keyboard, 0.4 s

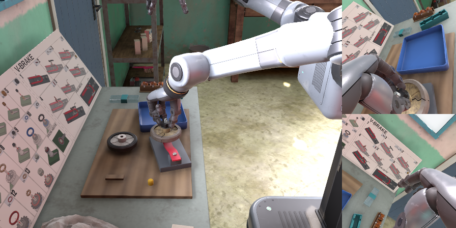R -14 249 1146, 0 100 0, -100 0 3, 96, tips 17 -13 122, 29 106 123, 6 107 125, -18 107 121. L -20 483 808, 0 100 0, 66 0 -75, 17, tips 20 -29 123, 25 -62 124, 6 -63 124, -14 -43 56. Camera 581, -1 49 87, 100 1 0

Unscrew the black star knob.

L> w1 q27 x15
